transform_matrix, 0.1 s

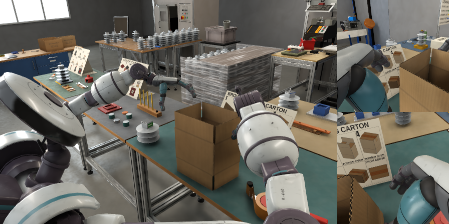R 841 -162 252, 7 57 -82, 84 -48 -26, 76, tips 21 10 153, 34 106 154, 9 106 154. L 812 207 311, -2 -60 -80, -86 42 -29, 119, tips 22 24 146, 30 -140 147, 6 -141 148. Base. Camera 26 -706 796, 57 72 -41, 77 -64 -5
right matrix: 0.539 0.840 0.067 0.841 0.670 -0.476 0.570 -0.162 0.511 -0.262 -0.819 0.252; gripper: 0.076; thumb: 0.021 0.010 0.153; index: 0.034 0.106 0.154; middle: 0.009 0.106 0.154
left matrix: -0.513 -0.858 -0.018 0.812 -0.683 0.420 -0.598 0.207 0.521 -0.295 -0.801 0.311; gripper: 0.119; thumb: 0.022 0.024 0.146; index: 0.030 -0.140 0.147; middle: 0.006 -0.141 0.148
base: 0.000 0.000 0.000

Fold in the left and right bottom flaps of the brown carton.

right matrix: 0.525 0.833 0.174 0.846 0.659 -0.527 0.536 -0.162 0.538 -0.167 -0.826 0.262; index: 0.034 0.106 0.155
left matrix: -0.652 -0.758 0.008 0.814 -0.609 0.518 -0.601 0.195 0.451 -0.397 -0.800 0.320
